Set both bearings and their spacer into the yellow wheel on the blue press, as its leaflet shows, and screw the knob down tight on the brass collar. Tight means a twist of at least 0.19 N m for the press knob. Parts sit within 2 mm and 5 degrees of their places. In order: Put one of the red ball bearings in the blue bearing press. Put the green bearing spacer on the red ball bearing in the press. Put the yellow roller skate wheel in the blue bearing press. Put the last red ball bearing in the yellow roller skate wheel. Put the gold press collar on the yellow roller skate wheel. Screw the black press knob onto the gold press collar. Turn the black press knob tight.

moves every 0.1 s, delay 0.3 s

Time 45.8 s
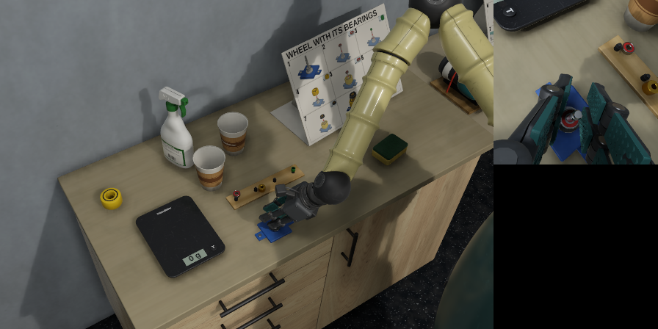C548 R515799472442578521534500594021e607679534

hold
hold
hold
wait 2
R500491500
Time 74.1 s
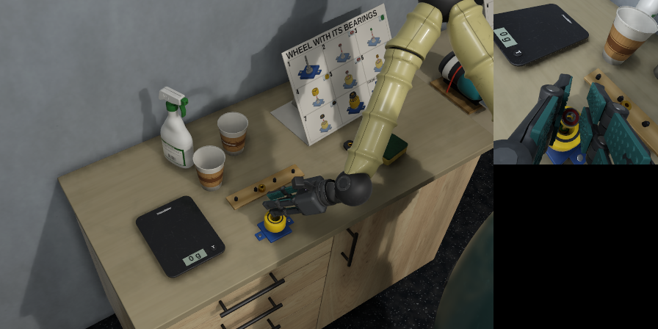C548 R517785471425561527534501594021e612676535

R500500500
R500501500
R500502500
R500504500
R500505500
R500505500
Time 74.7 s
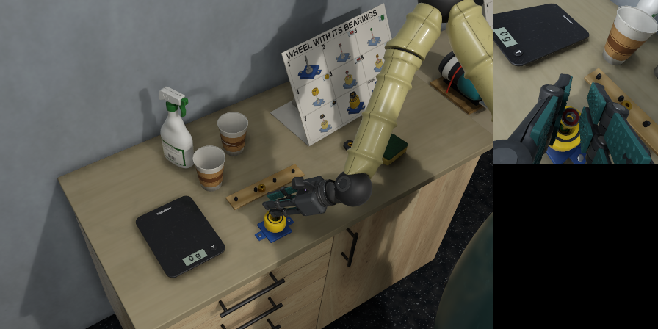C548 R517785471425561527535501594021e612676535

R500505500
R500505500e495500497
R500504500e496500497
R500504499e497502499
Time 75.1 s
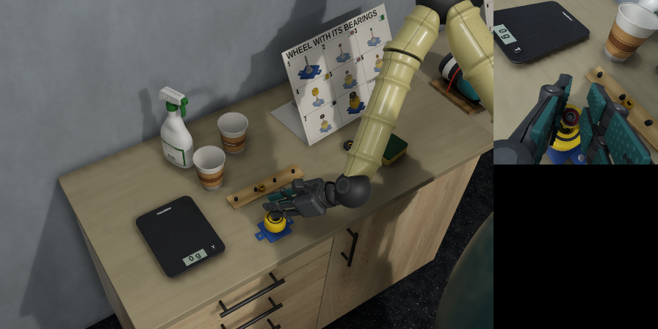C548 R517787471425561527535501594021e611678535

R500505500e497504500
R500505500e497504501
R500505500e497505501
R500505500e498504501
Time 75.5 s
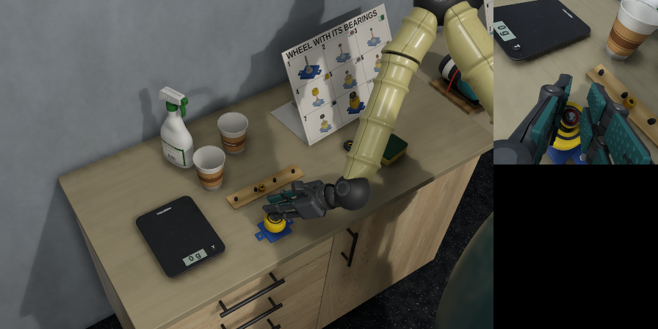C548 R517789471425561527535501594021e610678535

Re498503499
hold
hold
R500500499501500500511
